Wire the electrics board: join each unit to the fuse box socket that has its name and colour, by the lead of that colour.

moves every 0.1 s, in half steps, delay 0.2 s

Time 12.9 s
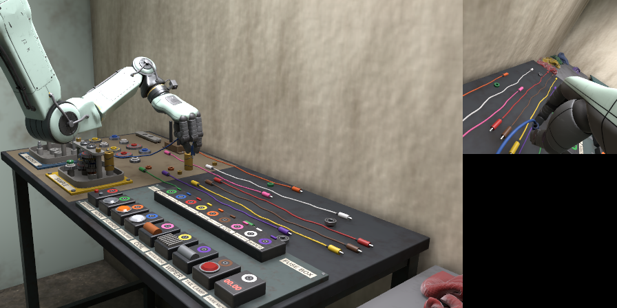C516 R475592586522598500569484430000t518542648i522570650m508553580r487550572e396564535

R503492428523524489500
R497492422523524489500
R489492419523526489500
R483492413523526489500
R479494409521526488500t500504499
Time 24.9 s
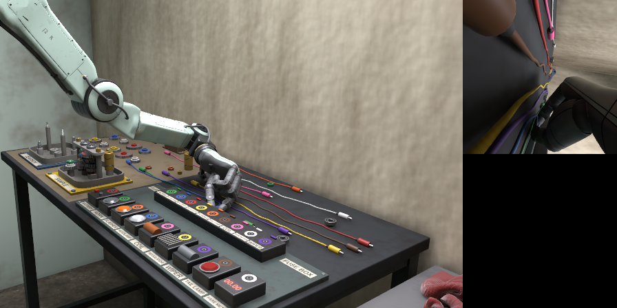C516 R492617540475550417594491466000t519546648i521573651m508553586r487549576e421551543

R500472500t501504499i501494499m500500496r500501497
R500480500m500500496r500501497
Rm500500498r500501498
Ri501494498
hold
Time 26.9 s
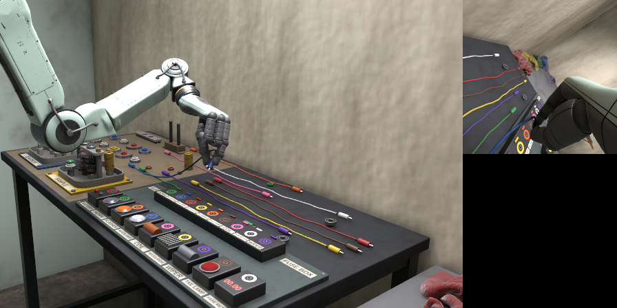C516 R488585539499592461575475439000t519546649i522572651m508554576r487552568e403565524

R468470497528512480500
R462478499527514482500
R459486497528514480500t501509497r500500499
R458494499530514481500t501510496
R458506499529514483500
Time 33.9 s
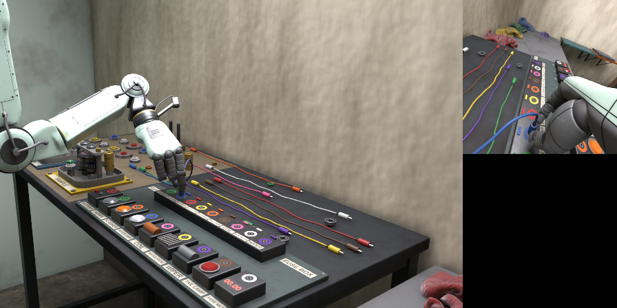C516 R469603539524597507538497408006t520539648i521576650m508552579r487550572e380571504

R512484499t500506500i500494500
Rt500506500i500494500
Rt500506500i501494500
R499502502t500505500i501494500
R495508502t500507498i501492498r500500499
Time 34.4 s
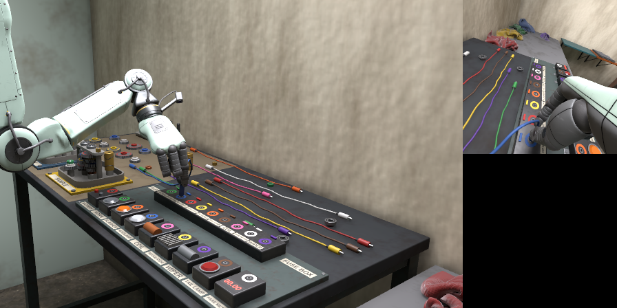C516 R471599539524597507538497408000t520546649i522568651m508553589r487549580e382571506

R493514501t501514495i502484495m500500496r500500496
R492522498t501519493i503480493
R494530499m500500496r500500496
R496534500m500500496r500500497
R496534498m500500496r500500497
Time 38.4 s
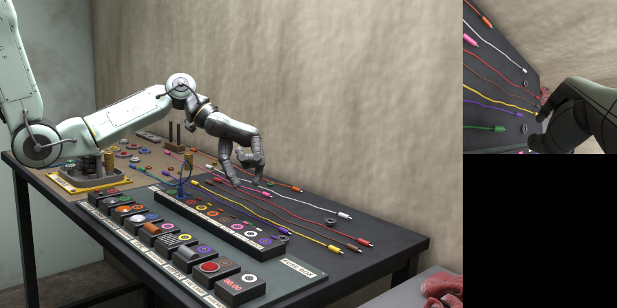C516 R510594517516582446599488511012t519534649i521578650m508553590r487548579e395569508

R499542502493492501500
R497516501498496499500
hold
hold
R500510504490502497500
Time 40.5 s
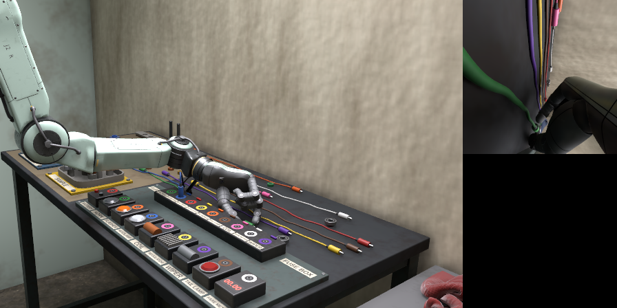C516 R511618518523550417597492522009t517537649i521576650m508553590r487548579e397569513

Rt503506500i501496500
Rt503506500i501495500
Rt502506500i500495500
Rt502503499i500497499
Rt503506498i501493498m500500497r500500498
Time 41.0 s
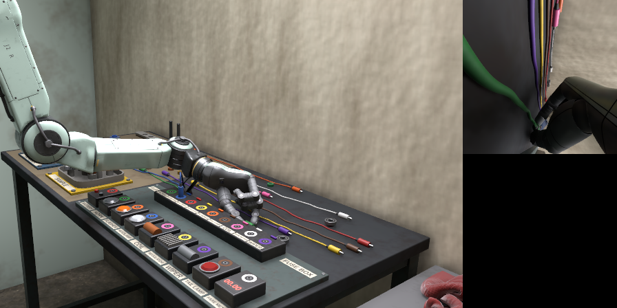C516 R511618519524550417597491522002t517542649i521572651m508553590r487548579e397569513

Rt503510496i502489496m500499496r500500496
hold
R498502499t502509497i502488496m500500496r500500496
R498498499m500500496r500500497
R498494499m500500496r500500497
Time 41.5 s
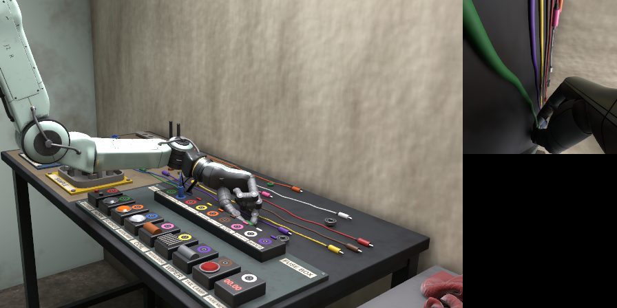C516 R511618519524550417597491522000t518544648i521572650m508552586r487548576e397569513

R501488498t501507498i501490497m500500496r500501497
R500482500t501504499i501493498m500500496r500501497
R500476500t501503500i501494499
R500472500m500501499r500501499
R500480500r500501500
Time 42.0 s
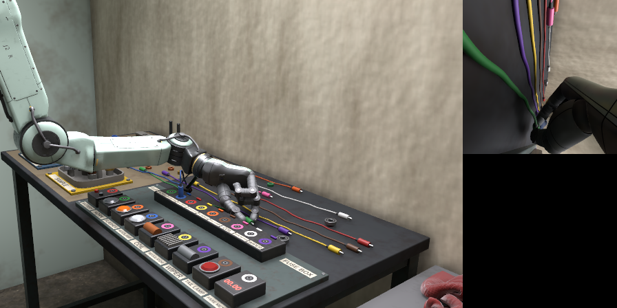C516 R511615518524550417597492522000t518544648i521571650m508552580r487549571e396569513

Rt500505499i501495498m500501501r500500501
hold
hold
R507478490510500503500
R512456481521500504500
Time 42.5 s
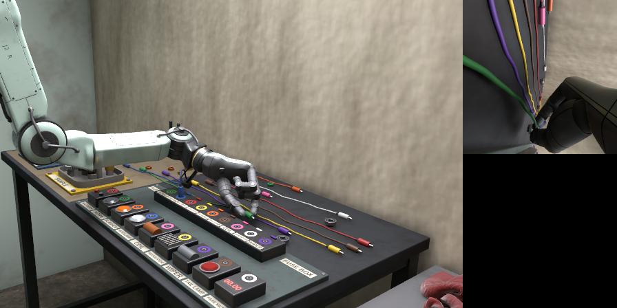C516 R511612518523550417597492522000t518543649i522571650m509553580r487550571e396569512

R514444476527500505500t500506498i501494498
R513442473528500507500t500507498i501492498m500500499r500501499
R515442474528500507500t500508498m500500498r500501498
R514442476527502505500i501490497m500500497
R499434470528510498500t501509497i502489496r500501498
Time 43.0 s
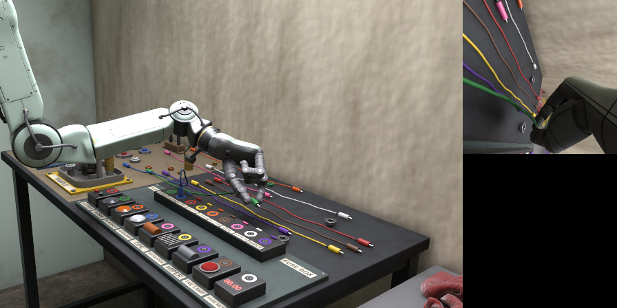C516 R514600513521568429597492521000t518543649i522571650m509553579r487550571e395569509

R482428464528516494500t501510497m500500498
R468428457529518492500
R460432451529520492500i501490497r499500499
R456444444529520492500
R452456444528522494500
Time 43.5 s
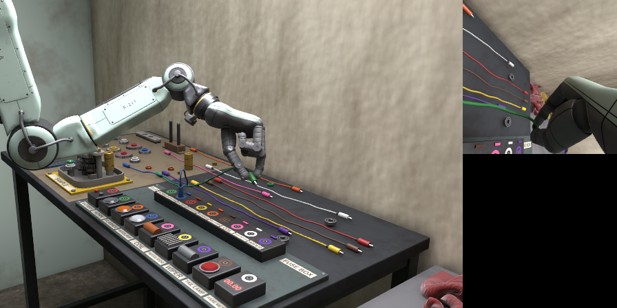C516 R510582505517584449598484507000t518544649i522570650m509554576r487551568e395570506

R446460460528522494500
R442458482526522493500
R445462517526522493500
R452468547528524494500
R459478560527524496500
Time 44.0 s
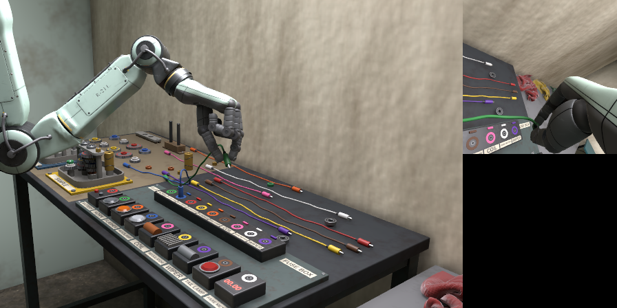C516 R495570496516594470596478482000t518544649i521571650m509554576r486551568e388571502

R460486563527524496500
R457492563527524496500
R456496565525524495500
R455498567525524495500
R456498565527524496500
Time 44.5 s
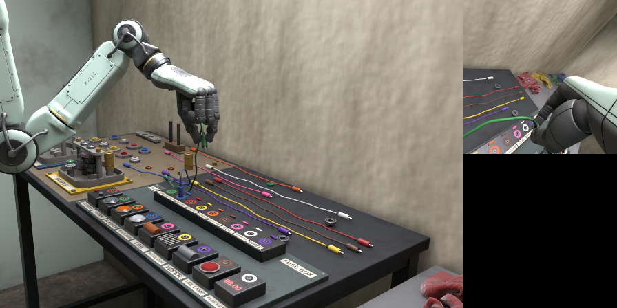C516 R483565513518598491588480456000t518544649i521571650m509554576r486551568e384571503

R457504563527524496500
R457512563525526495500
R456524561525526495500
R457538559525524495500
R460552554525526495500
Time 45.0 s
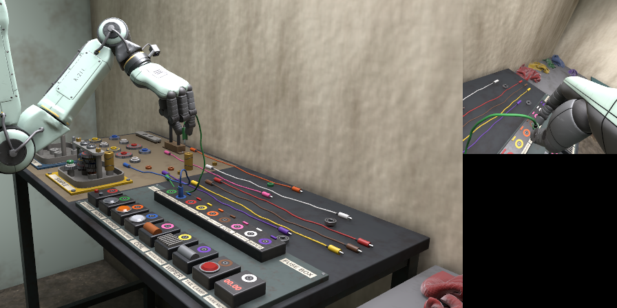C516 R471566532525596510573488433000t518544649i521571650m509554576r486551568e381571504

R467564544524526496500
R474572534524526496500
R479578528523526494500
R485584521523526494500
R492584516522526496500
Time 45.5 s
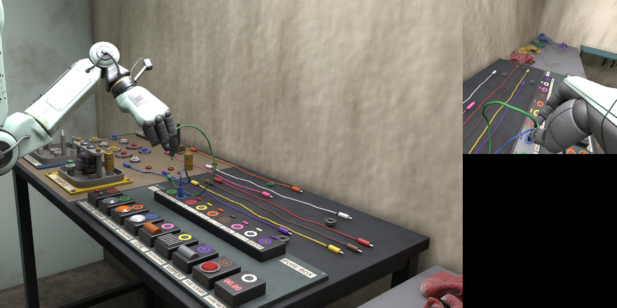C516 R463582544535591524554502416000t518544649i521571650m509554576r486551568e374571498

R497574510517520497500
R502558505510512498500
R504534502505506498500
hold
Rt500507498i502490497
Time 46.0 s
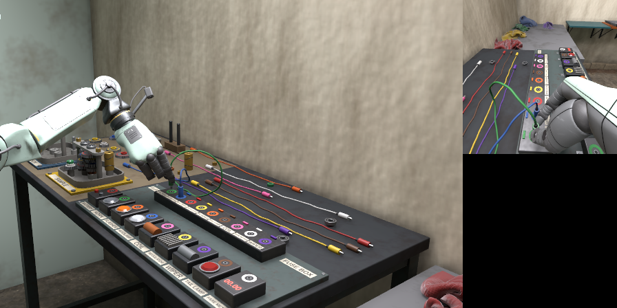C516 R462601548543585530538513408000t518544649i521571650m509554576r486551568e370571492

Rt500504499i501493498
Rt500503499i501494498m500500502r501500502
Rm500500503r501499503
hold
Rt501505499i501495499m500500502r500499502
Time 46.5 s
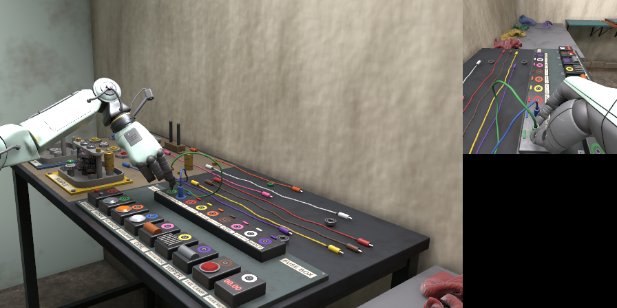C516 R462602548544585531537514408000t517543649i522571650m509553577r486551569e370571492

Rt501507498i501494498
R500502500507498504500t501508498i501492498m499500500r500500499
R501504498515498510500i501491497m500500498r500501498
R502504496517500511500m500500497
R502504496516500508500r500501498
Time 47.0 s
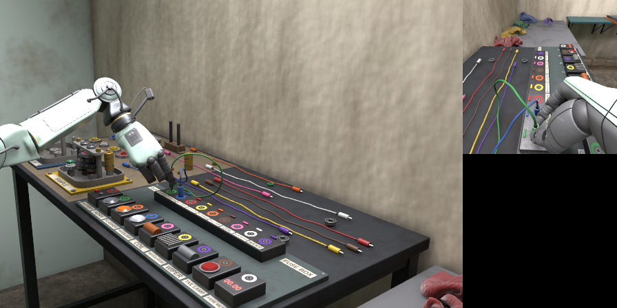C516 R462602548542584534538518409000t518543649i522571650m508553579r487550570e369571492

R501508498511500505500
R501510498
R498508499
R496508500t500509497m500501499
R496506504t501511497i502490497
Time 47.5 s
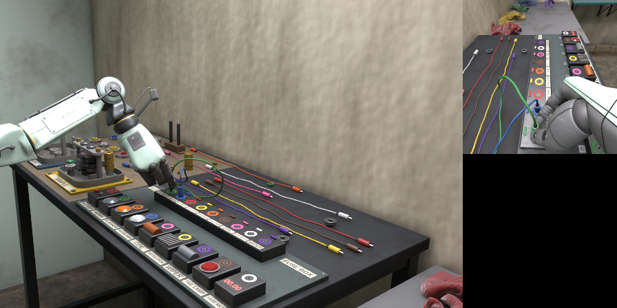C516 R462603548537583542536529411000t518543649i522570650m508553577r487551568e367571491

R498506508t501513496i502488496
R504508506t502514495i502487495
R504508500t502516495i502485495
R501510498t502518494i502484494
R496510498
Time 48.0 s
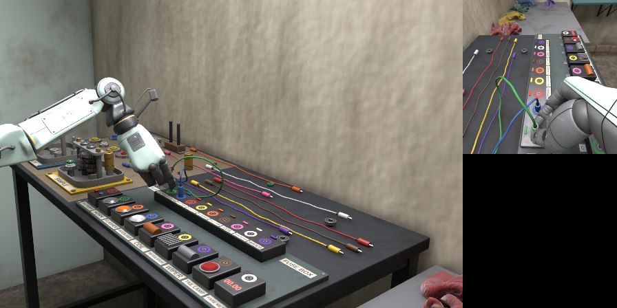C516 R462604548538583542536529411000t517543648i523569649m508554576r487551568e367571491

R496510500
R496512504
R497514505
R500518504499498502500
hold
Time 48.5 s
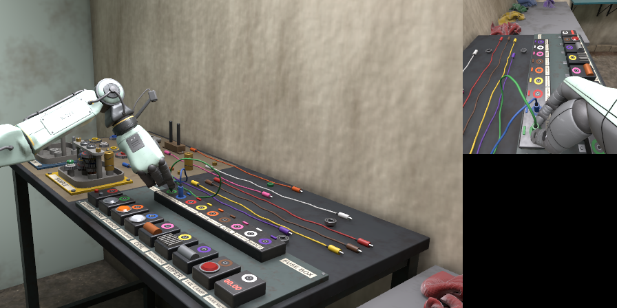C516 R462604548538582542536529411000t517543648i522568649m508554576r487551568e367571491

R500516504t504518494
hold
hold
hold
hold
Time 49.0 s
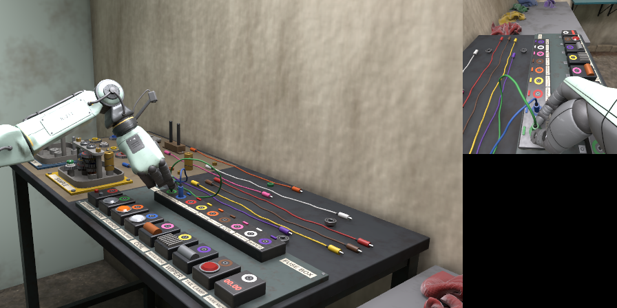C516 R462605547538582543537529412000t517543648i522568649m508554576r487551568e366571490

R499508506
R499500506
R501500507
R501500507
R496500503
R496500500
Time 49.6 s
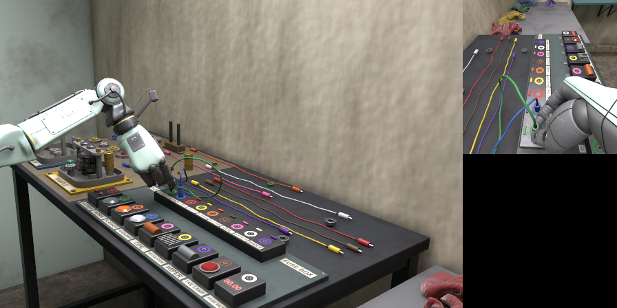C516 R462604548537583542537529412000t516543648i522568649m508554576r487551568e367571491

R496500500
R496500498
Rt504513496i501490497r500500499
Rt504508498i500494499
hold
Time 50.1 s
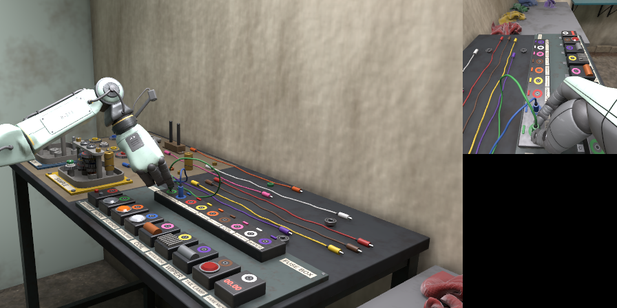C516 R461604548537583542537529412000t517543648i522568649m508554576r487551568e366571490

Rt503509498i501492498
R499500502t503511497i502490496
Rt502512496i502488495
Rt503515495i503486495
R503502499t501510497i501491497
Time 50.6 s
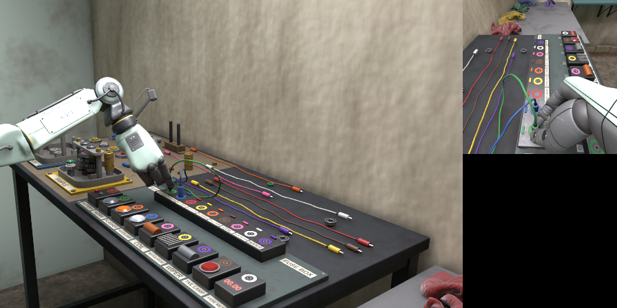C516 R461604547537583542537529412000t518543649i522569650m508554576r487551567e366571490

R506504496t501507498i501493498
R506504496
R505504498
R504504502t500509497i501490497
R502504505t500511497i502488496
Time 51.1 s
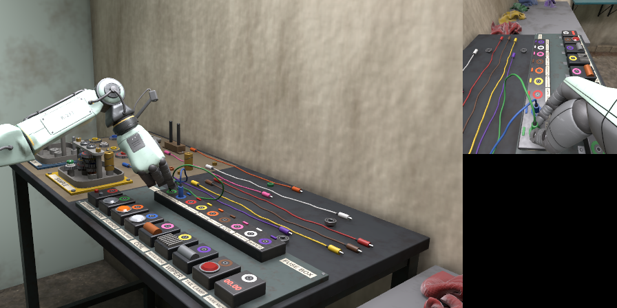C516 R462604547537583543537529412000t519543649i522569650m508554576r487551567e366571491

R500506504t500513496i502487495
R496506503t500514496i503485495
R497508501t500516495i503484494
R497510501t500517495i503483494
R499514502t500517494
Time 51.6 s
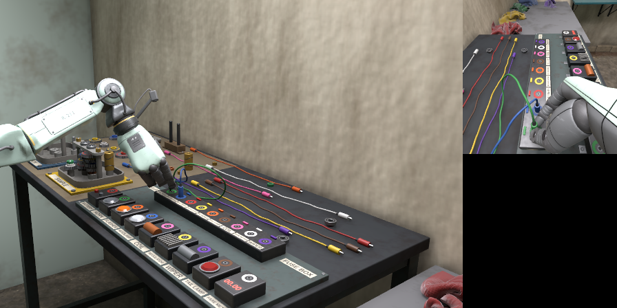C516 R462604548537583543537529412000t519544648i522569650m508554576r487551567e367571491

R501516503
hold
hold
hold
R498506504t499515495i502485494
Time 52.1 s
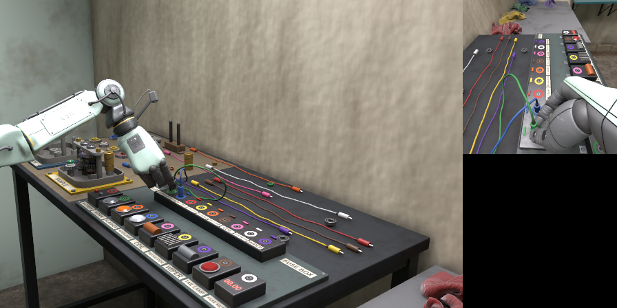C516 R462605547538582543537529412000t520544648i523568650m508554576r487551567e366571491

R498498504t498513496i501486495
R500488504t498512496i501488495
R501482503t500511497i502489496
Rt501507498i501493498
R498496499t503504499i501496499m500500501r500500501
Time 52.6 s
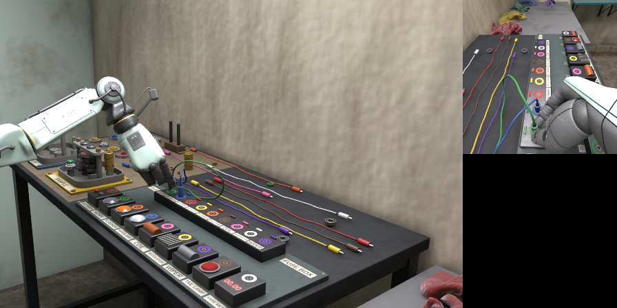C516 R462603548537583542537529412000t516544648i522568649m508554576r487551567e367571491

Ri500496499m500499502r500500502
Rm500499503r500499503
hold
hold
R500502500491502491500m500500501r500500501
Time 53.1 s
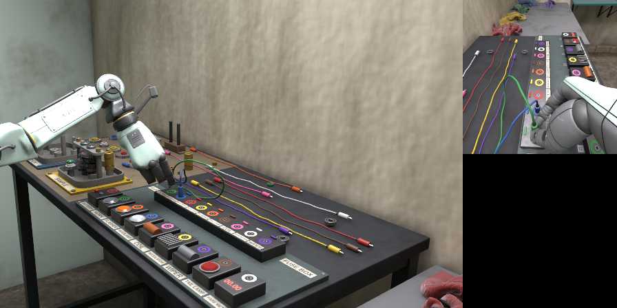C516 R462602548537583542537529412000t517543649i522569650m509553578r487551569e367571491

R497506501482502482500t500506498i501494498
R496508503479502478500
R497508501481502479500m500500499r500500499
R498508499489502486500t501506499
R500510500
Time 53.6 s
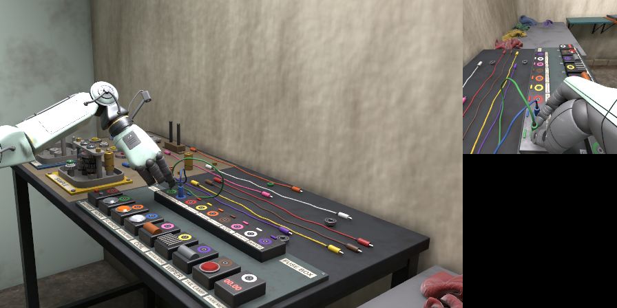C516 R462603548548582531538513408000t517543648i522569650m509553579r487551571e368571490

R498508499
R496506498
R498506504t501508498i501493498m500500499r500501499
R502506505t500509497i501492497m500501498
R503506504t501510497i502490497r500501498
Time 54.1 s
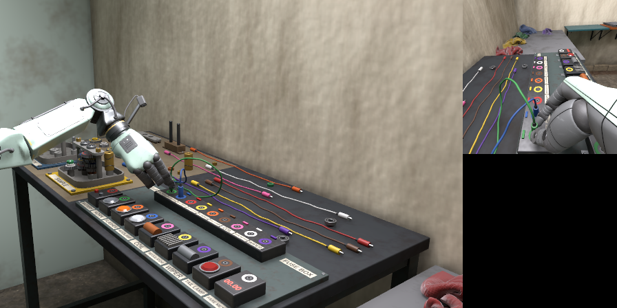C516 R461604547552581529538508408000t517543649i522568650m509553578r487551570e368570489

R504506500t501512496i502489496
R502506496t501513496i502488496
R500508496t501514496m500500499
R498508499
R497510501
